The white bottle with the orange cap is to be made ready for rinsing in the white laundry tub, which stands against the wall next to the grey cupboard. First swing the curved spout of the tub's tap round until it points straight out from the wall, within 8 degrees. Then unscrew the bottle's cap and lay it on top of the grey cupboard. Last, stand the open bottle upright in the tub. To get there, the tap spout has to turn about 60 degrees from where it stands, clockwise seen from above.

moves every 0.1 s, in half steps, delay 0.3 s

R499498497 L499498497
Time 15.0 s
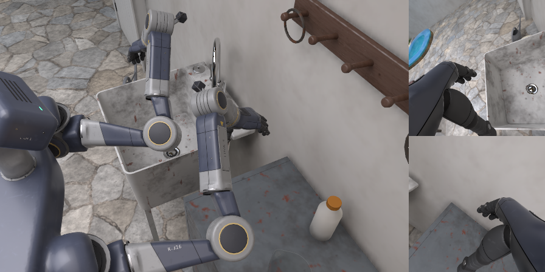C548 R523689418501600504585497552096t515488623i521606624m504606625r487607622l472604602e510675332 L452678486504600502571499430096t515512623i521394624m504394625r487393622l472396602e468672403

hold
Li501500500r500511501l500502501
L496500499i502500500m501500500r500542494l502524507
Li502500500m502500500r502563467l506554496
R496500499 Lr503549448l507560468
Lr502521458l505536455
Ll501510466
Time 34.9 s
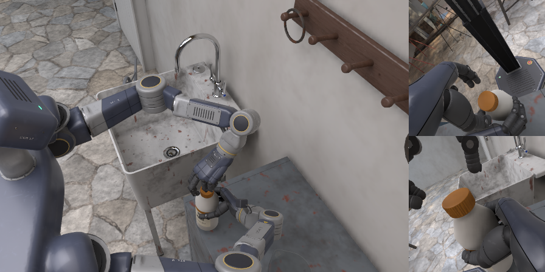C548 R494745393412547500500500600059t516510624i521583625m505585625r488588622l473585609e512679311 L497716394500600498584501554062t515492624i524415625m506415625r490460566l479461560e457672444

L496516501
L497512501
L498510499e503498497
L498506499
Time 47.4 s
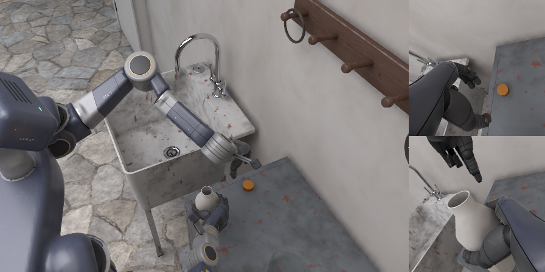C548 R495745397457547577587498550055t515511624i521579625m504582625r488586621l473585609e491706268 L521725417501600499451500413057t515489624i524418625m507417625r490460566l478460559e451648445

L434484436
L437498439
R498500499502500501500 L447508448499500502500e513498477
L460514460
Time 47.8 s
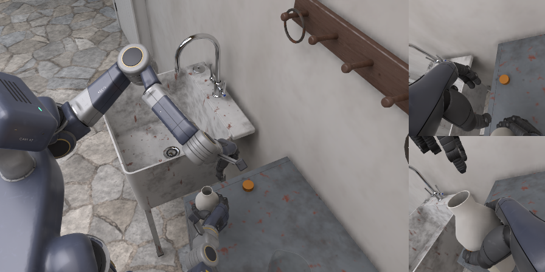C548 R495745397457546577587498550055t515511624i521579625m504582625r488586621l473585609e491707268 L508716405501600500450500413057t515489624i524418625m507417625r490460566l478460559e451645443

R497500501 L472518475
L483524486
L493526496
R497498503503500499500 L497522501
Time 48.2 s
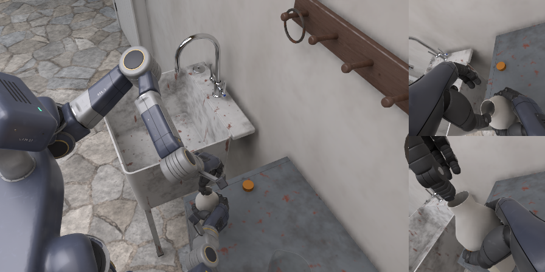C548 R495745397456545578587497550055t515511624i521579625m504582625r488586621l473585609e490708268 L499717395501600500451500413057t515489624i524418625m507417625r490460566l478460559e453645439

L497518501
L496514499
L496508499
hold
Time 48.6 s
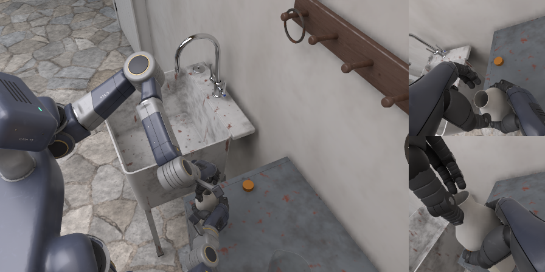C548 R495745397457545578587497550055t515511624i521579625m504582625r488586621l473585609e490708268 L497723393500600500451500413057t515489624i524418625m507417625r490460566l478460559e456648438

L497500501
hold
hold
hold
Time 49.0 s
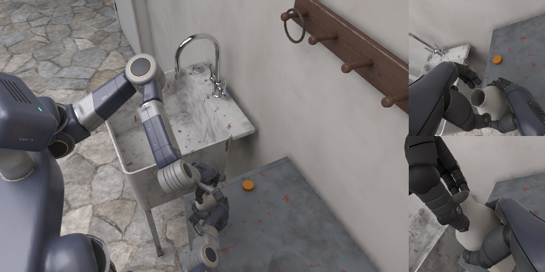C548 R495745397457545578587496550055t515511624i521579625m504582625r488586621l473585609e489709268 L497725393500600500450500413057t515489624i524418625m507417625r490460566l478460559e456650438

Rl500497501 L498498499
L497496497
L497494497
hold
Rt503535494l500498500 L498498499
L496498499
hold
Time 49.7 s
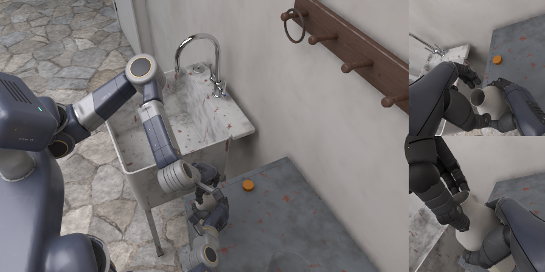C548 R495745397457545578587496550055t515511624i521579625m504582625r488586621l472585609e489709268 L497724393500600500450500413057t515489624i524418625m507417625r490460566l478460559e456649438

hold
Rt501535493l501497500 Lt500496500i500504500m500504500
Lt500495500i500505500m500505500
Lt500495500i500505500m500505500
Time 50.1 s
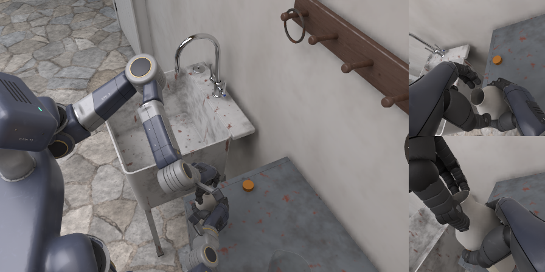C548 R495745397457545578587496550055t517511624i521580625m504582625r488586621l472585609e489709268 L497724392500600500450500413057t515489624i524418625m507417625r490460566l478460559e456649437

Lt500496500i500505500m500505500
Lt500496500i500504500m500505500
Lt500496500i500504500m500505500
Lt500496500i500504500m500505500
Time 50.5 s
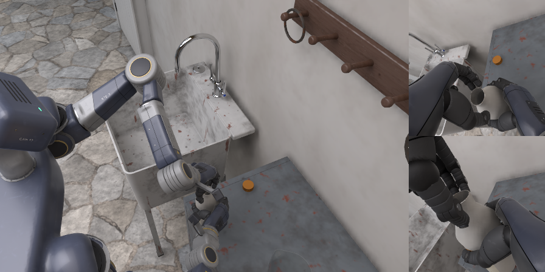C548 R495745397457545578587496550055t517511624i521580625m504582625r488586621l472585609e489709268 L497724392500600500450500413047t515484624i524423625m507422625r490460566l478460559e456649437

Rt500535493l501496501 Lt500496500i500504500m500505500
Lt500496500i500504500m500505500
Lt500496500i500504500m499500500
Rt500535493l501497500 Lt500496500i500499500
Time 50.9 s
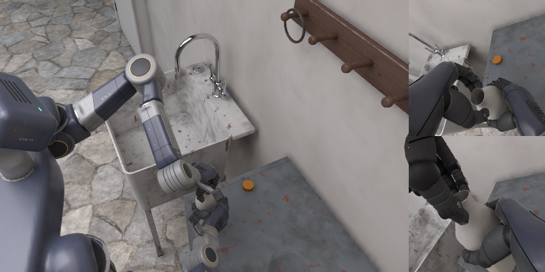C548 R495745397457545578587496550055t516511624i521580625m504582625r488586621l473585609e489709268 L497724392500600500450500413035t515479624i524429625m507429626r490460566l478460559e456649438

Lt500496500i500499500
Lt500496500
Lt499500500m501501500
Lt500495499i499504500m500504499r500500499
Lt501488497i499507499m500507498r500500497l501500498
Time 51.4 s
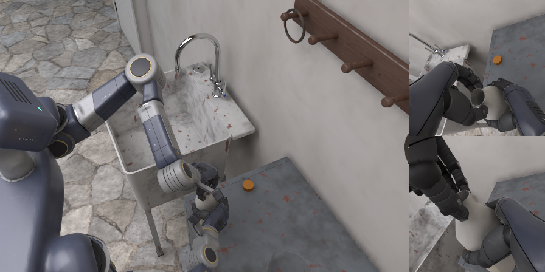C548 R495745397457545578587496550055t516511624i521580625m504582625r488586621l473585609e489709268 L497724392500600500450500413030t515474624i524429625m506429626r490460566l478460559e456649438

Lt501483495i499509498m500509497
Lr500500497l501500497
Lt501484495i499509498m500509497r500500497
Lr500500497l500500498
Lr500500497l500500498
Rt500527496i500488499m500493498r500496500 Lt502484496r500500497l500499498
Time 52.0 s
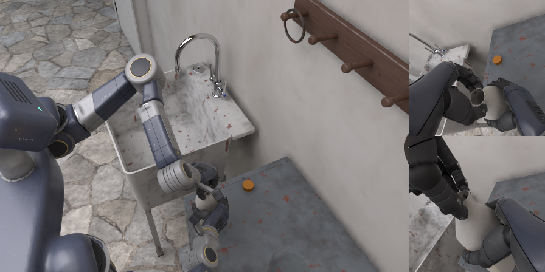C548 R495745397457545578587496550055t516511624i521580625m504582625r488586621l473585609e489709268 L497724392500600500450500413027t515472624i524431625m506431625r490460563l479460557e456649437

Rt500509500i500496500m500497500r500499500l500499500
Rt500499500i500501500m500501500r500501500l500501500 Lr500499498l500499498
Rt500498500i500502500m500502500r500502500
Rt500498500i500503500m500503500r500503500l500504500
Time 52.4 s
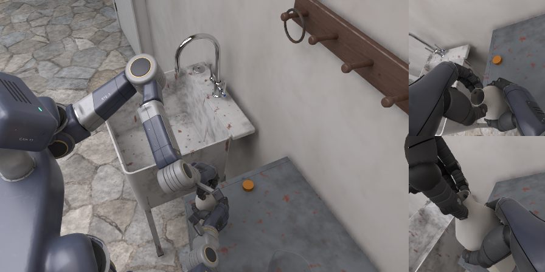C548 R495745397457545578587496550055t516511624i521580625m504583625r487586621l473585609e489709268 L497724392500600500450500413026t515472624i524431625m506431625r490460559l479460554e456649437

Rt500497500i500503500m500504500r500504500l501502500 Lr500499499l500499498
Rt500489500i500513500m500511500r500511500l500510498
Rt499484500i500520500m500516500r500513500l500513495
Rt499488500i500514500m500512500 Lr499499499
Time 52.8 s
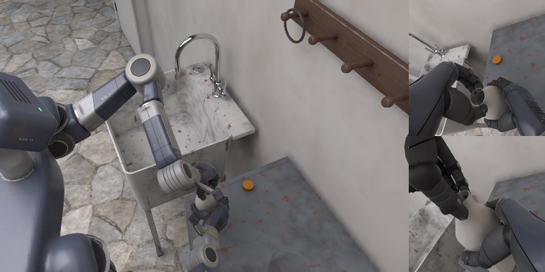C548 R495745397457545578587497550062t516507624i521583625m504586625r487589621l472588609e489709268 L497724392500600500450500413026t516472624i524431625m506431625r490459557l478459552e456649437

Rr500503500
R498500499m500501500
R501500496t500501500
R504500489l499503499
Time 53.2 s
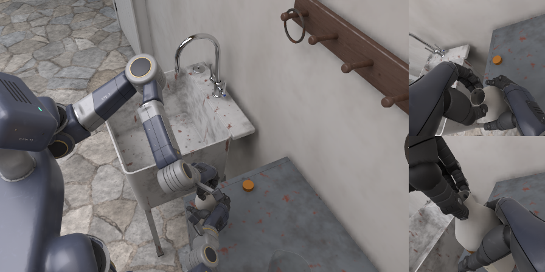C548 R495745397457545578587496550095t515492624i521602625m504601625r487602622l473598606e489709268 L497724392500600500450500413026t516472624i524431625m506431625r490458556l478458551e456649437

R508498480
R513498471 L497498501
R518498462 L493498508500498500500
R522500455 L488498519500496500500e490492512
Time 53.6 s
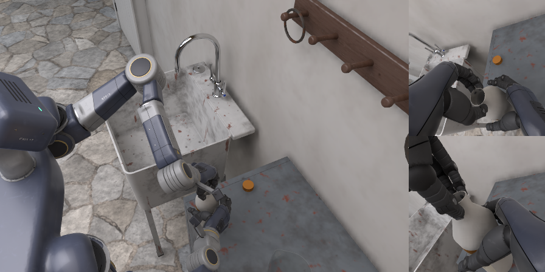C548 R496745395457545578587496550094t515493624i521601625m504601625r487602622l473600605e489708267 L497724392500600500450500413026t516472624i524431625m506431625r490458556l478458550e456649437

R521500458 L481500536500492500500e483488522
R516498467 L473500552500486500500
R510498480 L465498571500480500500
R505500489 L459498586500478500500e453488557
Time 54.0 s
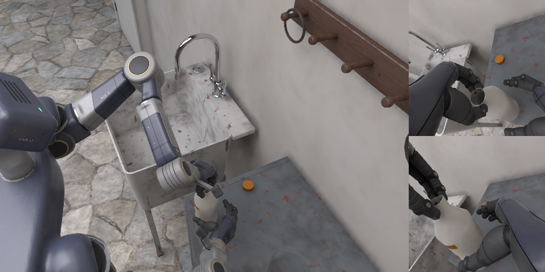C548 R502745385457545578587496550094t515493624i521601625m504601625r487602622l472601604e487700260 L495724396500600500454500411026t516472624i524431625m506431625r490458556l478458550e454648440

R499500496 L455498593500476500500e444484558
L452498594500474500500e441504563
L452500594500474500500e436524570
L454500595500474500500e433532567
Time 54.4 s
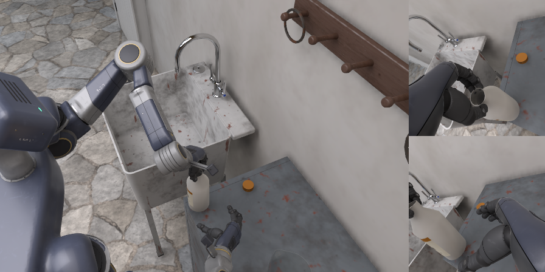C548 R504745382457545578587496550094t515493624i521601625m504601625r487602622l472601604e486698258 L488724412500600500466500406026t516472624i524431625m506431625r490458556l478458550e447646449

L454498595502474501500e428538564
L454500595502476501500e421544559
R498498499 L454500595500476500500e418544550
L452498594500474500500e417538539
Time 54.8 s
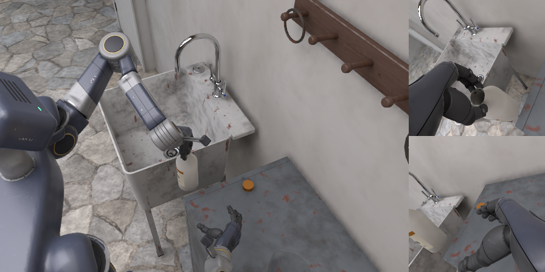C548 R504745382457545578587496550094t515493624i521601625m504601625r487602622l472601604e486698258 L478724433501600499486500401026t516472624i524431625m506431625r490458556l478458550e433650464

L452498594502474501500e420528528
L455498593502474501500
L455500593500474500500
L455500593500474500500
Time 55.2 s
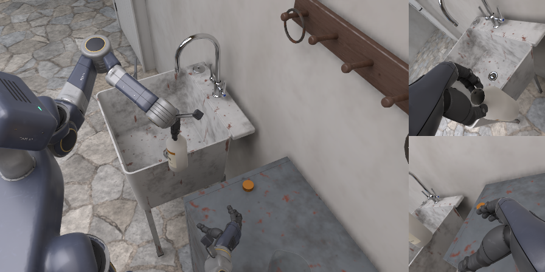C548 R504745382457545578587496550094t515493624i521601625m504601625r487602622l472601604e486698258 L468724455500600499506499400026t516472624i524431625m506431625r490458556l478458550e414659476

L455498593502474501500e439494502
L455498593502474501500e446490498
L455498593502476501500e451496497
L455498591502476501500e461500496
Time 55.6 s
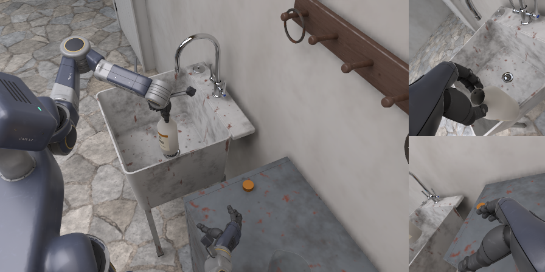C548 R504745382457545578587496550094t515493624i521601625m504601625r487602622l472601604e486698258 L458724476500600499526499403026t516472624i524431625m506431625r490458556l478458550e396661479

L456502589500476500500e470504497
L459508584501476498500e475510499
L465522571503480499500e489516501
L471540554502484501500e497522503
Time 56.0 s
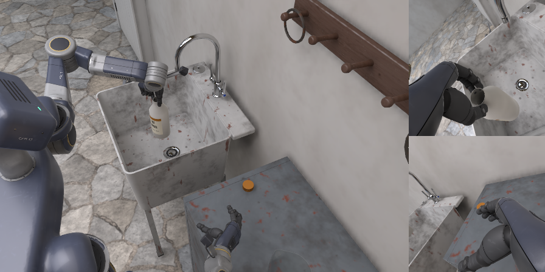C548 R504745382457545578587496550094t515493624i521601625m504601625r487602622l472601604e486698258 L449724497500600499544500410026t516472624i524431625m506431625r490458556l478458550e385660479

L481562534502490501500e503534505
L490578518502494501500e506546506
L496592505e508562507
L498600499
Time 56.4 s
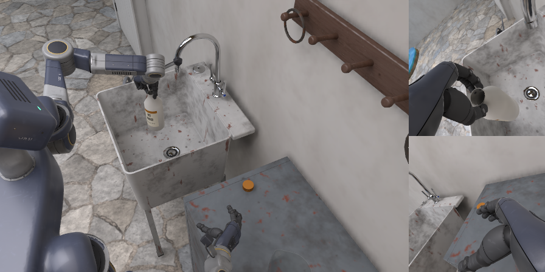C548 R504745382457545578587496550094t515493624i521601625m504601625r487602622l472601604e486698258 L441734513500600499557500418026t516472624i524431625m506431625r490458556l478458550e381666479

L499602497
L499600497e515554498
L499600497e522554496
L499600496e523558493
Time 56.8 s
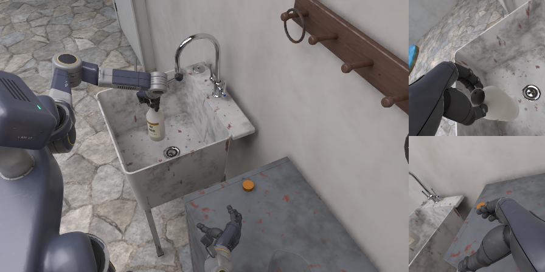C548 R504745382457545578587496550094t515493624i521601625m504601625r487602622l472601604e486698258 L441753514499600500558500418026t516472624i524431625m506431625r490458556l478458550e382676480

L499602497e526560489
L499602497m499508498r500499500e527558487
L499600497e530558484
L499598497e532560478
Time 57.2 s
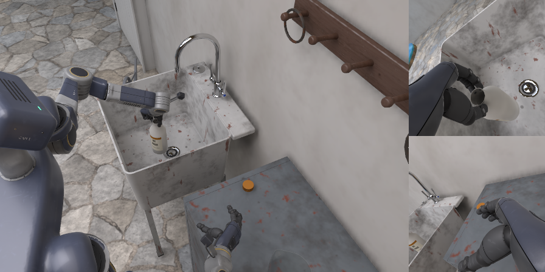C548 R504745382457545578587496550094t515493624i521601625m504601625r487602622l472601604e486698258 L441779514499600500558500418026t516472624i524431625m506431625r490458556l478458550e388693478

L499592497e534554477
L499580497e534546477
L498564499e529538480
L498552499
